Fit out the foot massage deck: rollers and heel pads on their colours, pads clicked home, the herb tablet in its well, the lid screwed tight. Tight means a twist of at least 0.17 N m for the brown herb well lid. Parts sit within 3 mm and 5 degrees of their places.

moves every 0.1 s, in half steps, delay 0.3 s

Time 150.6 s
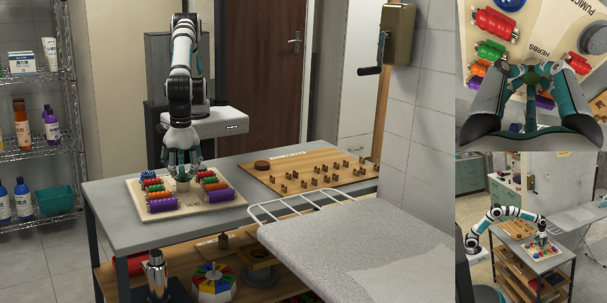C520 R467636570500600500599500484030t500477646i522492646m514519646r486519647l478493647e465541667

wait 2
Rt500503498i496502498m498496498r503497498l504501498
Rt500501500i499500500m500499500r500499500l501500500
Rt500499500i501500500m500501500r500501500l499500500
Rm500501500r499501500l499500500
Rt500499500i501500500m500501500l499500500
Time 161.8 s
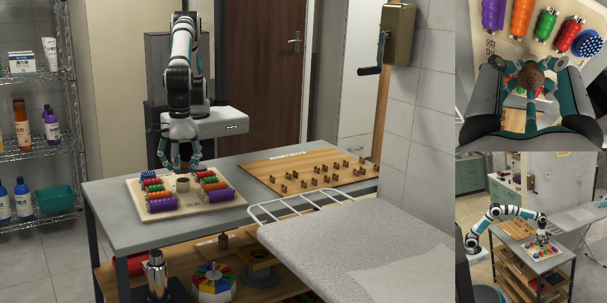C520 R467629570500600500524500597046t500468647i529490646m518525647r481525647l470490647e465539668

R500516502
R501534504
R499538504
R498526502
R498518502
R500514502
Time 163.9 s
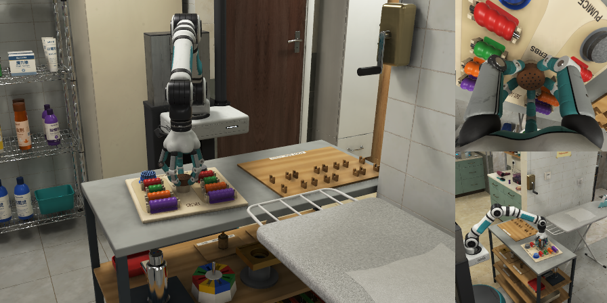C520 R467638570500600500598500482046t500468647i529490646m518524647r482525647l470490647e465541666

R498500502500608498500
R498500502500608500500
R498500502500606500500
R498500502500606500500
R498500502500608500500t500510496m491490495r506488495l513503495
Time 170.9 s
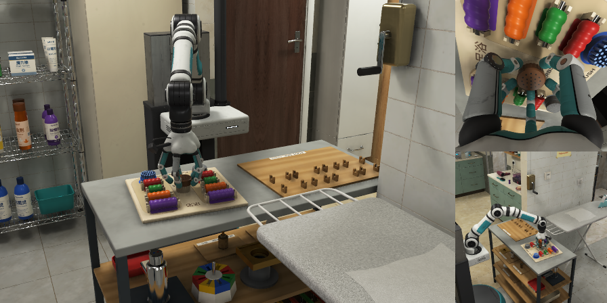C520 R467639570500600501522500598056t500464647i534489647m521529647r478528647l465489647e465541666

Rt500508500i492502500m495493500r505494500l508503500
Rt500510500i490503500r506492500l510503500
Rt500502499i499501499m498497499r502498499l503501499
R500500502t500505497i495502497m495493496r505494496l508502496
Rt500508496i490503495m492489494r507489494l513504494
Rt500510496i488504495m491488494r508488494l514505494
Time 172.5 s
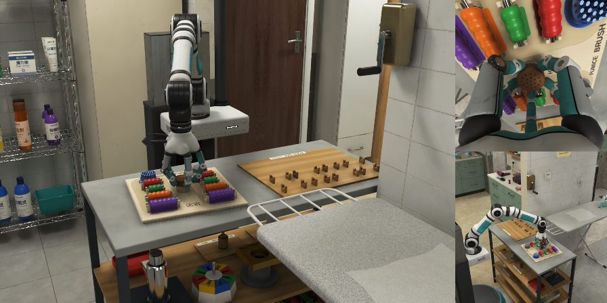C520 R467639570500600500587500549046t500468647i530490646m518524647r482525647l470491647e465541666

R498498502500606500500
R498498502500606500500
R498498502500604500500
R498498502500604500500m490490494r506488495l514502494
R498498502500604500500
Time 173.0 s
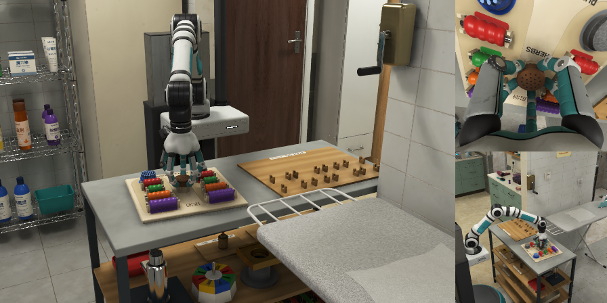C520 R467639570500600500590500456046t500468647i530490646m518524647r482525647l470491647e465541666

R498498502500606500500
R498498502500606500500
R498498502500604500500
R498498502500604500500
R498498502500606500500
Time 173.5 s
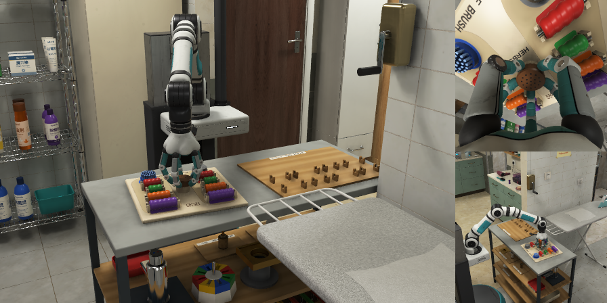C520 R467640570500600500514500401046t500468647i530491646m518525647r482525647l470490647e465541666

R498498502500606500500
R498498502500604500500
R498498502500604500500
R501498504500606500500
R501498504500606500500
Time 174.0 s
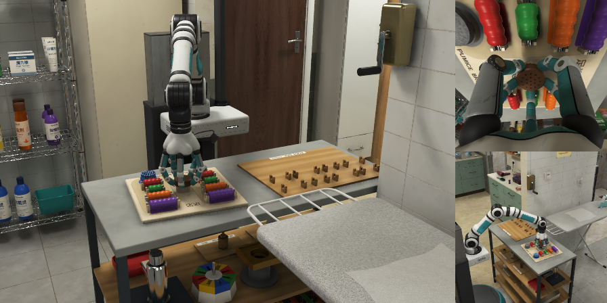C520 R467640570500600500426500432046t500468647i530490646m518525647r482525647l470490647e465542666

R500498502500604500500
R500498502500604500500i489503496m492489495l513504495
R500498502500604500500
R500498502500606500500
R500498502500606500500
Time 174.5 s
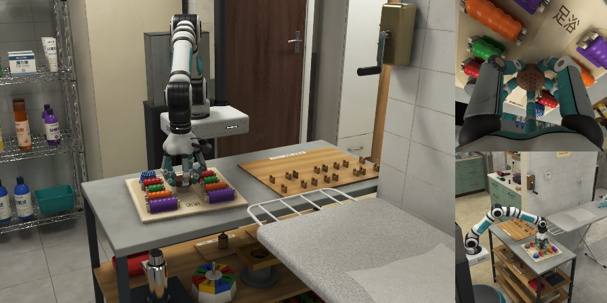C520 R467640570500600500403500523046t500468647i529490646m518525647r482525647l470490647e465542666

R500498502500604500500
R500498502500588500500
R500498502500568500500
R500498502500542500500
hold
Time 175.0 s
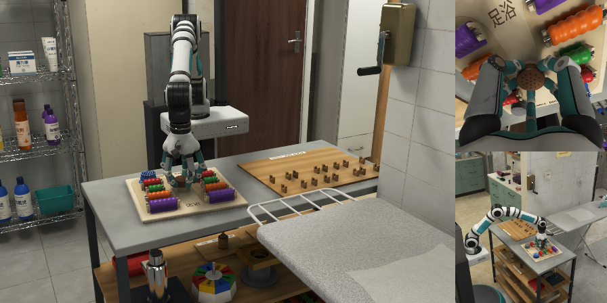C520 R467640570500600500460500591046t500468647i529490646m518524647r482525647l470490647e465542666

hold
Rt500509496i490503496m492491495r506490495l513503495
Rt500504498i496501498m496496498r503495498l506501498
Rt500499500i500500501m501500500r500500501l499500500
Ri501500500r499500500
Rm500501500r499500500
Rt500499500i501500499m500501500r499501499l499500500
Rt500498500i502499500m501501500l498499500
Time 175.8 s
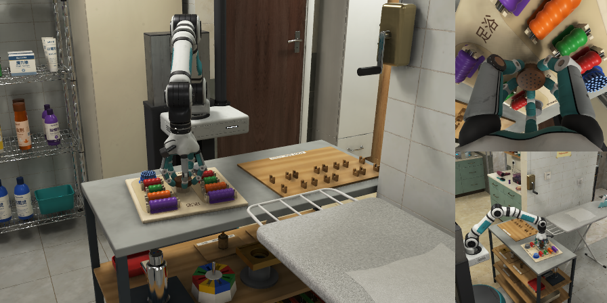C520 R467640570500600500477500597050t500467647i531490647m519526647r481526647l468490647e465542666

Rt500496500i503499500m502503500r498503500l497499500
Rt500498500r498502500
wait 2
R498498502500488500500m500500499l500500499
R500498502498468500500
R500498500498444500500
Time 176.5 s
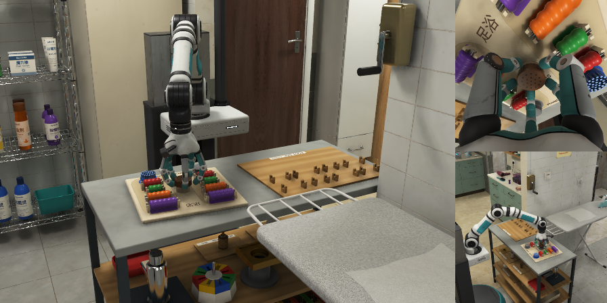C520 R467640570500600500477500597056t500463647i534489647m521529647r479529647l465489647e465542666

R500498500500424500500
R498498502500414500500
R498498502500410500500
R498496502500410500500
R500498502500410500500
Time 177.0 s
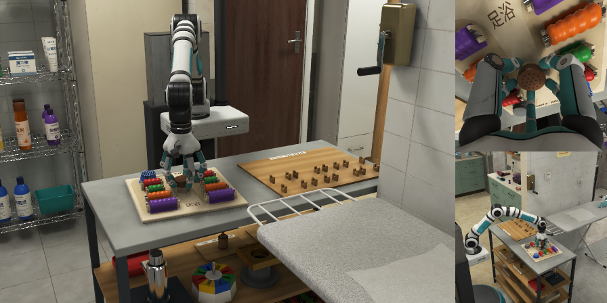C520 R467640570500600500442500582056t500463647i534489647m521529646r478529647l465489646e465542666

R500498502500422500500
R500498502500442500500
R498498500500466500500
R498498502500486500500
hold
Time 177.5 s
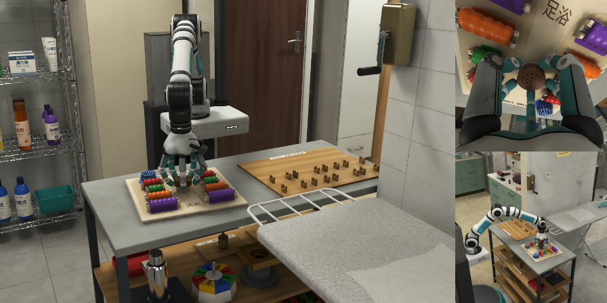C520 R467640570500600500401500510056t500463647i534489647m521529646r478529647l465489646e465541666

R500498502
Rt500502500i499500500r501499500
Rt500505500i496501500m498497500r503496500l504501500
Rt500508500i493502500m496494500r505494500l507502500
Rt500510500i490503500m494492500r506492500l510503500
Rt500502499i498501500m499499500r502499499l505502500
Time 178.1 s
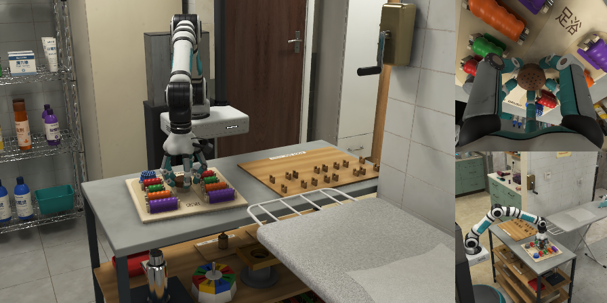C520 R467640570500600500400500500053t500466647i533489647m521528646r479528647l466489646e465541666

Rt500505497i495502497m497496497r504495496l504501497
Rt500508495i490504494m494491494r507490494l508502495
Rt500509496i488504495m493490495r508489495l510503495
Rt500509496i488504495m493490495r508489495
R498496502500514500500
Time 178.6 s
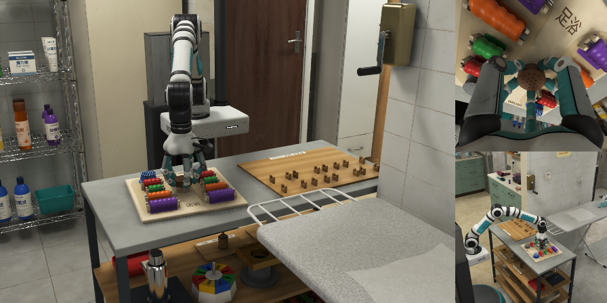C520 R467640570500600500400500500047t500469647i530490646m519526646r481525647l470490646e465542666

R498498502500532500500
R498498502500556500500
R500496502500576500500
R500496502500586500500
R498498502498590500500
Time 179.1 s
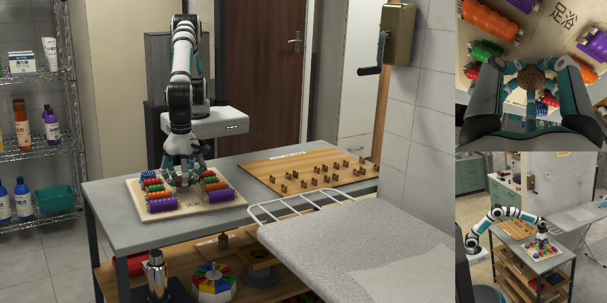C520 R467640570500600500403500523046t500469646i530490646m519526646r482525646l471491646e465542666

R498498502498592500500
R498496502500590500500
R498496500500578500500i489508495m491492496r505489495l510501496
R498496500500560500500
R500496502500538500500i491511495m488495496r501485495l512495496
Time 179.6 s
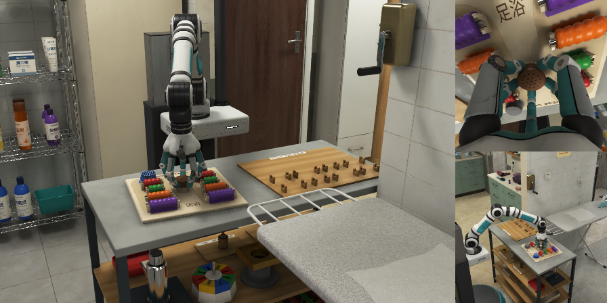C520 R467640570500600500450500586046t500469647i530487646m521524646r484526646l471492646e465541666

Ri492512495m488497496r498484495l514491496
Ri493513496m486498497r497483495l514489496
hold
Ri493513496m486499497
hold
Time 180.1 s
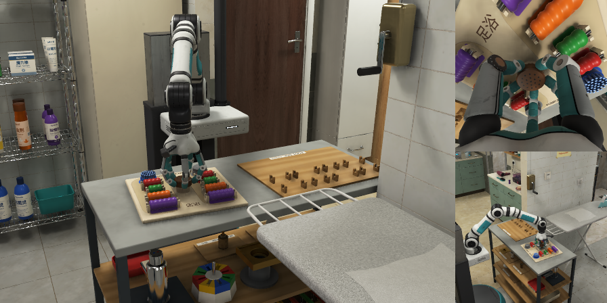C520 R467640570500600500475500597046t500469646i528487646m522522645r487528646l469497646e465542666

Rt500506498i494505498m494497498r501490497l508499497
R500498502500502500500t500502500i499501500m498499500r500497500l502500500
R500498502500498500500t500499500i500499500m501500500r499500500l500501500
R500498502500496500500r499500500l499500500
R498498502500496500500t500499499i501500499m500501499r499500499
R498498502500494500500r499500500l499500500
